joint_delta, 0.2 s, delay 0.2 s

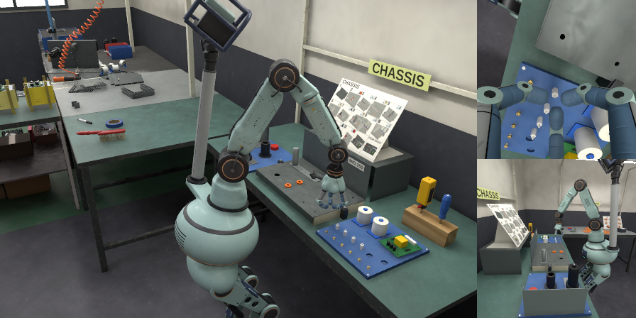R joints 29 14 127 11 32 -33, 310 -178 87, 1 2 -100, 100 -8 1, 16, tips 0 -19 131, 13 7 130, -13 7 130. Torso joints 251. Base. Camera -599 -1187 961, 40 80 -45, 90 -44 0

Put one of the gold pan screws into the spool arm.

R624572446520499365503t500502502i503502503m497502503 B500500500
